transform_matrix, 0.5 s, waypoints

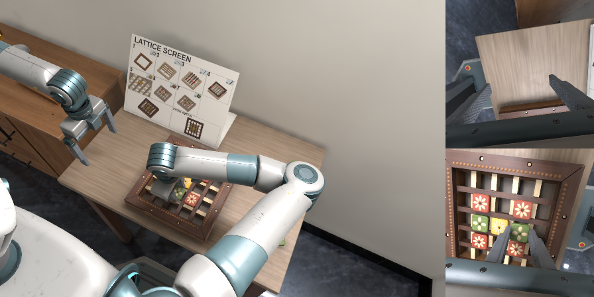R 417 -50 61, 13 0 -99, -99 1 -13, 39. L 421 230 139, 0 0 -100, 100 -1 0, 128. Base. Camera 98 -303 940, 51 18 -84, 41 -91 5
right matrix: -0.011 -0.991 0.131 0.417 -1.000 0.011 0.001 -0.050 -0.002 -0.131 -0.991 0.061; gripper: 0.039
left matrix: 0.010 1.000 0.002 0.421 1.000 -0.010 0.000 0.230 0.000 0.002 -1.000 0.139; gripper: 0.128
base: 0.000 0.000 0.000

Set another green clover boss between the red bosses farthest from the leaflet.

right matrix: -0.011 -0.991 0.133 0.418 -1.000 0.012 0.008 -0.050 -0.009 -0.133 -0.991 0.052; gripper: 0.029
left matrix: 0.010 1.000 0.002 0.421 1.000 -0.010 0.001 0.230 0.001 0.002 -1.000 0.139
